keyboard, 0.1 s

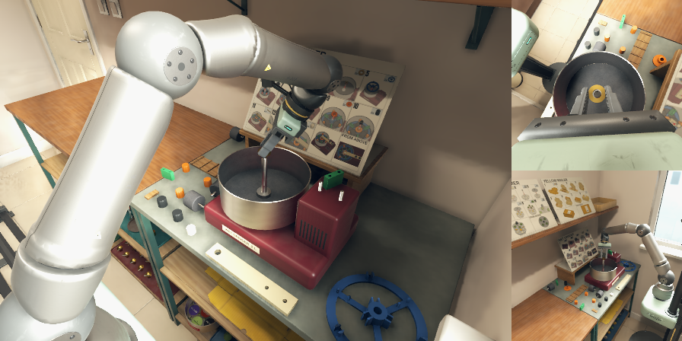R 22 400 624, -52 85 8, 16 0 99, 30. Base. Camera 1494, 0 60 80, 100 0 0

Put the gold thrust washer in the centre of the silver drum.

> f3 x10
